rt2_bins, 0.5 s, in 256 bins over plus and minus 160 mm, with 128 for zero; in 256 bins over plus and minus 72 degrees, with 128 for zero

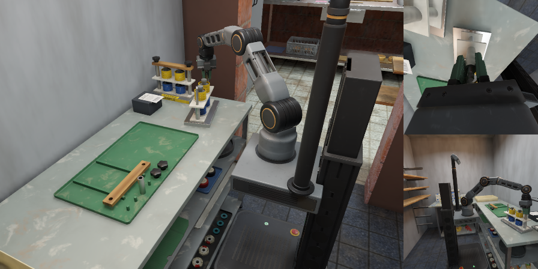R 511 -372 974, 5 -10 -99, -88 -47 1, 20. Base. Camera -70 985 1575, 35 -76 -55, -92 -40 -2

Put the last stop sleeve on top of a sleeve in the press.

0 128 128 126 128 128 128 159 128 128 128
